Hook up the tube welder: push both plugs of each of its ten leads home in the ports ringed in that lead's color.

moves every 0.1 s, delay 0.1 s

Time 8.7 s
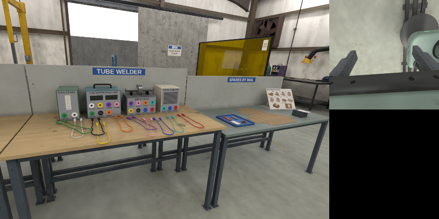C517 R517606268500600500592500540110e607551266

hold
R500499500
R500495500e500495500
R500490500e500489500
R500485500e500484500
R500482500e500481500
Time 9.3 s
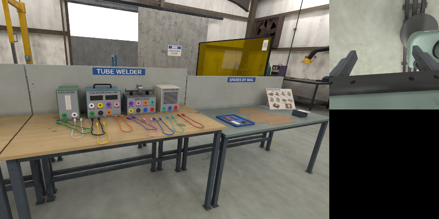C517 R517604268500600500592500540110e607549266

R500477500e500479500
R500474500e500479500
R500475500e500479500
R500478500e500479500
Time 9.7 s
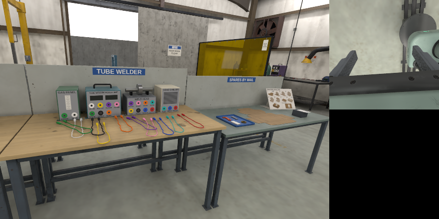C517 R517594268500600500592500540110e607540266

R500480500e500479500
R500480500e500480500
R500481500e500480500
R500480500e500480500
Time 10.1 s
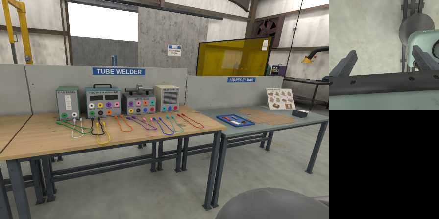C517 R517584268500600500592500540110e607531266

R500479500e500480500
R500480500e500480500
R500480500e500480500
R500481500e500480500
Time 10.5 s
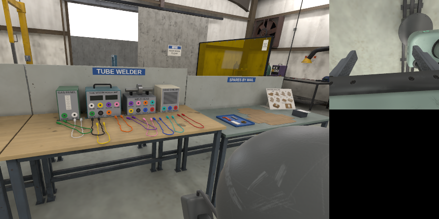C517 R517575268500600500592500540110e607522266

R500480500e500480500
R500481500e500480500
R500481500e500480500
R500480500e500480500
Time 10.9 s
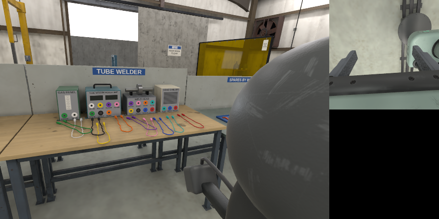C517 R517567268500600500592500540110e607513266

R500480500e500480500
R500481500e500480500
R500480500e500480500
R500480500e500480500
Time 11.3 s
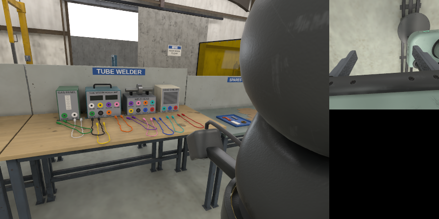C517 R517557268500600500592500540110e607502266

R500481500e500480500
R500484500e500480500
R500488500e500482500
R500493500e500490500
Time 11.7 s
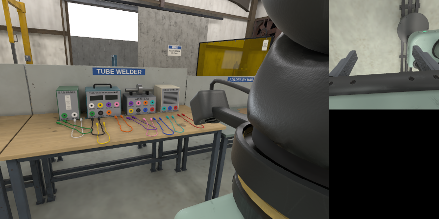C517 R517550268500600500592500540110e607495266

R500498500
hold
hold
hold
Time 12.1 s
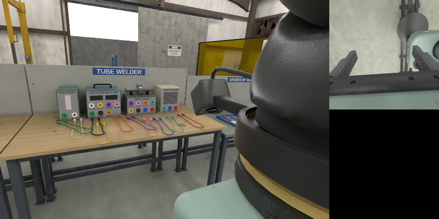C517 R517548268500600500592500540110e607493266

hold
B502500501
B505500502
B510500503
B514500505
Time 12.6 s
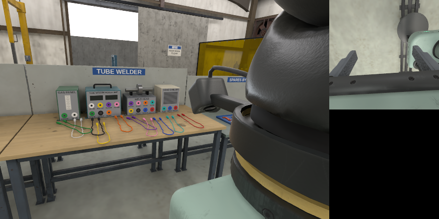C517 R516548270500600500592500540110e607493268

B519500507
B523500509
B527499511
B531499512
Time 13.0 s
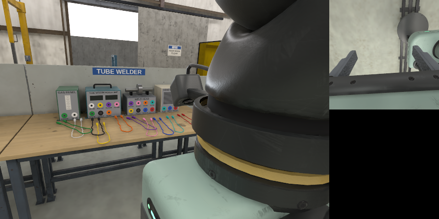C517 R513548275500600500591500542110e604493274

B535499513
B540498514
B544498516
B546497518
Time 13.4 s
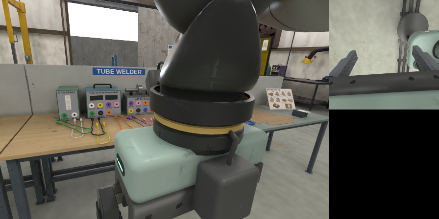C517 R506548285500600500589500546110e597493288

B550496519
B553495520
B556494521
B559493522
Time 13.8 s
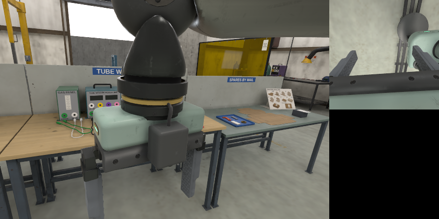C517 R496548302500600500585500552110e585493312

B562491522
B565490523
B566489524
B567487525
